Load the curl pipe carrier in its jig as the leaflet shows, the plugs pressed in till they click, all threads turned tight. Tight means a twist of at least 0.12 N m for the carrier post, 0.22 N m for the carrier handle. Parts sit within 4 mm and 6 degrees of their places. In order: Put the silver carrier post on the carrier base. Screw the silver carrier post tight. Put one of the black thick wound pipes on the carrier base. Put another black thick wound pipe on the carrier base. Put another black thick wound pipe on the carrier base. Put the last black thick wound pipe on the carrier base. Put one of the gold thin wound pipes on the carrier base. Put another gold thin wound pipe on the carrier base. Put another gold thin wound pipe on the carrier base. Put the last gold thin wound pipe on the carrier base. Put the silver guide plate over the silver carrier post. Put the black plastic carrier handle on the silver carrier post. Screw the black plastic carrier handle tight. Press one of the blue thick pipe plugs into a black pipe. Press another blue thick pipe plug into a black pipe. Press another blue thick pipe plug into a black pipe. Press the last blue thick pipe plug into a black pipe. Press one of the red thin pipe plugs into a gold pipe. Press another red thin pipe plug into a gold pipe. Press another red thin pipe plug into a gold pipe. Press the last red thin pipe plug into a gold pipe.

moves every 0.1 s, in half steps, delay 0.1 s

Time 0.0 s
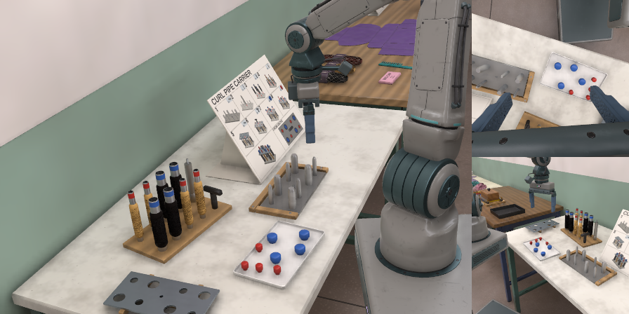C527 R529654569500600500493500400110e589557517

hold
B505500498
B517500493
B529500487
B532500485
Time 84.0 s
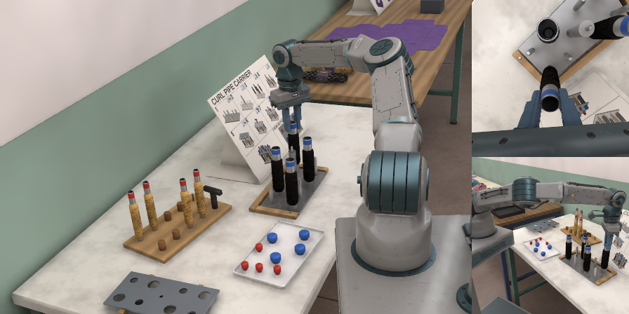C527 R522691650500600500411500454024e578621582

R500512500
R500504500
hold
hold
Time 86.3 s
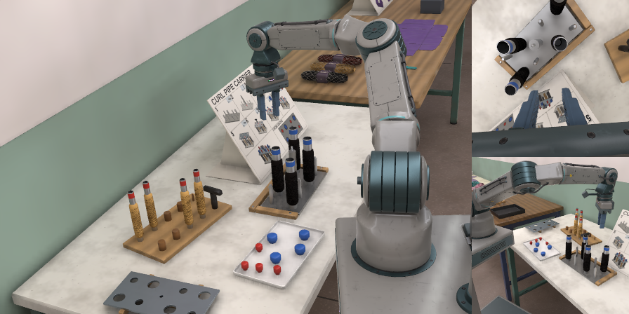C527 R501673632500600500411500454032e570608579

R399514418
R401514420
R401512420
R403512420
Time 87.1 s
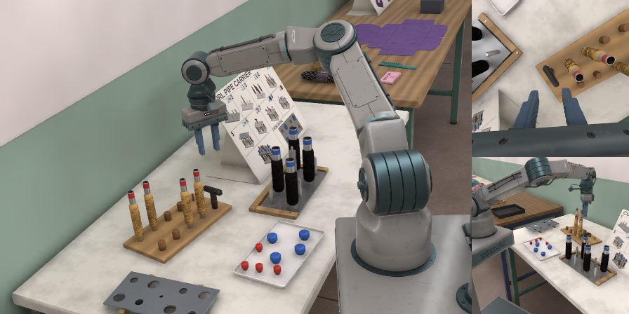C527 R460679599500600500411500454032e544606577

R469508474
R483504486
hold
hold
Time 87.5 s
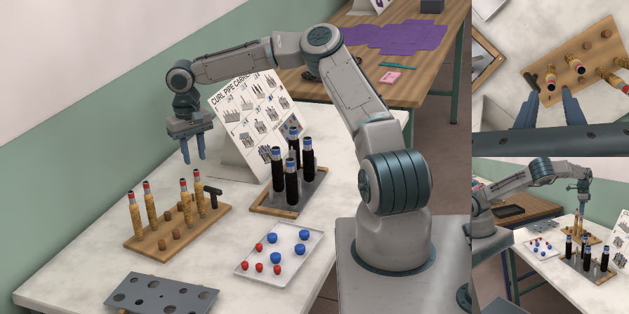C527 R454680594500600500411500454032e540607576

R500500500
hold
R500510500
R500524502
R500540502
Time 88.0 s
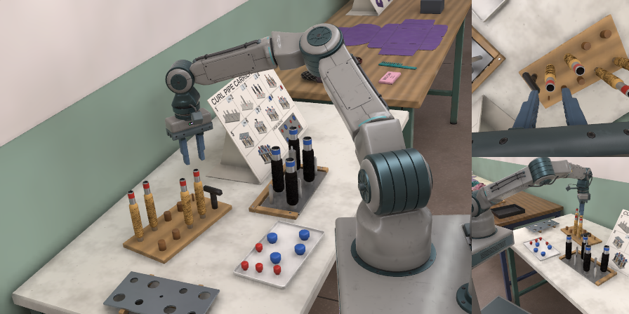C527 R454682594500600500411500454032e540608577

R500552500
R500550500
R500534500
R500518500
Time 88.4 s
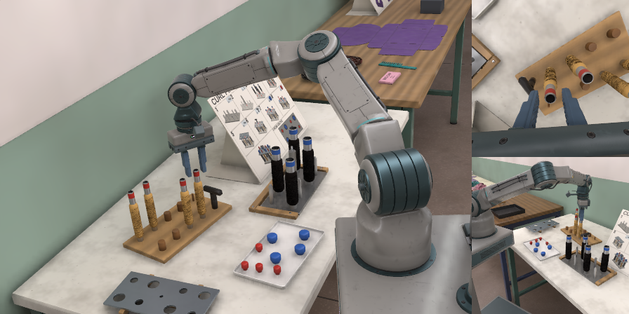C527 R454691594500600500411500454032e539612578

R500508500
R500504500
hold
R500500500500500500480
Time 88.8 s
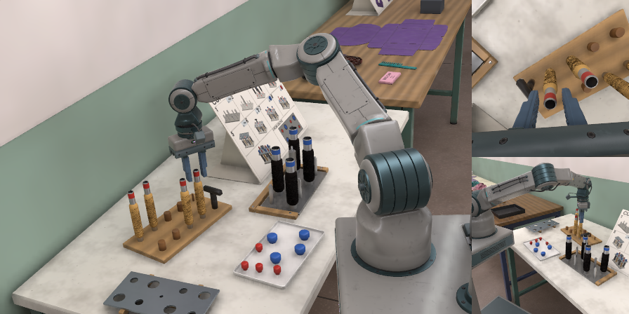C527 R454693594500600500411500454032e539613579

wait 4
R500498500500500500496
hold
hold
hold
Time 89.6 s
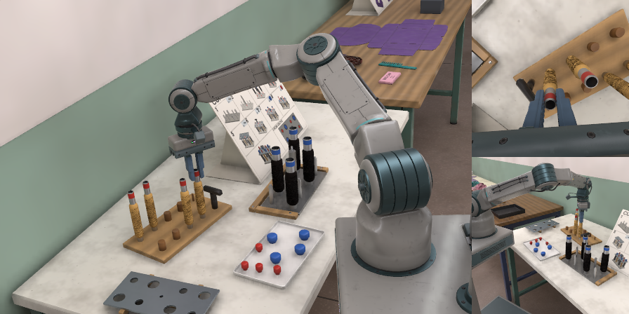C527 R454693594500600500411500454015e539613579

R500486500
R500468500
R502438498e509476491
R508416501e516466488
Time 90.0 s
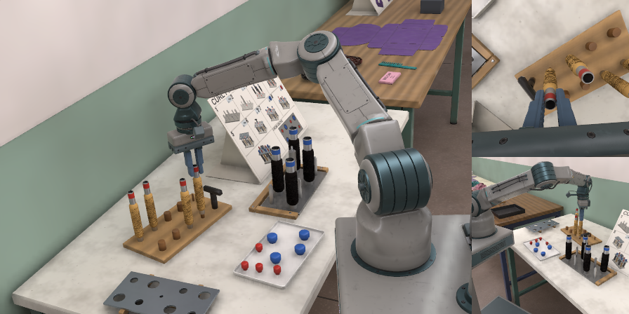C527 R454686594500600500411500454015e539610578

R531408508e534456488
R557420515
R590450524
R609478529
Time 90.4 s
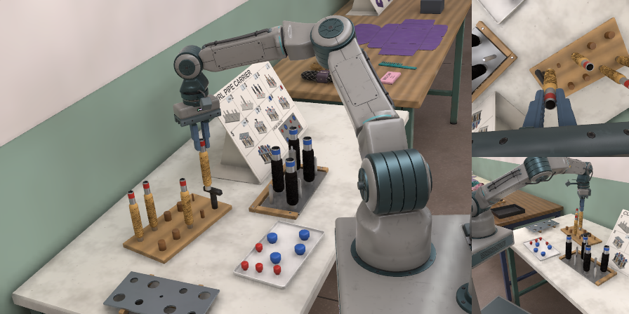C527 R466670597500600500411500454015e551601575

R617492532
R617494532
R613494531
R603498528e584496484
